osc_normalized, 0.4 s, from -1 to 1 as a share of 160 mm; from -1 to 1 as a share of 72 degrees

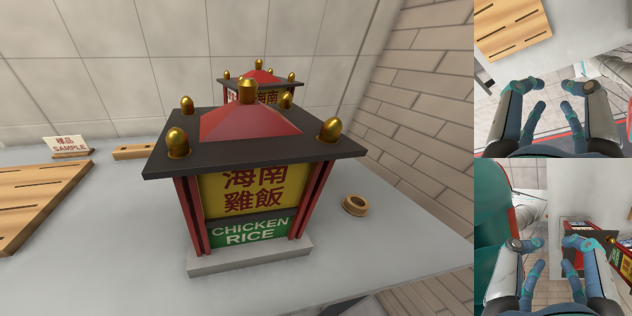R 232 62 361, 0 0 -100, 74 -68 0, 40, tips 0 -26 123, 27 0 123, 0 27 124, -27 0 123. L 265 400 316, -1 0 -100, 44 -90 0, 38, tips 0 26 123, 26 0 123, 0 -26 123, -26 0 123. Base. Head -8 35. Camera 164 -12 308, 81 -11 -57, -14 -99 0

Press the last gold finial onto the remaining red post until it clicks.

[-0.005, 0.005, -0.002, 0.000, 0.000, 0.000, 0.37, 0.000, 0.000, 0.000, 0.000, 0.000, 0.000, 0.000, 0.000, 0.000, 0.000, 0.000, 0.000, 0.000, 0.000, 0.000, 0.000, 0.000, 0.000, 0.40, 0.000, 0.000, 0.000, 0.000, 0.000, 0.000, 0.000, 0.000, 0.000, 0.000, 0.000, 0.000, 0.000, 0.000, 0.000, 0.000, 0.000]
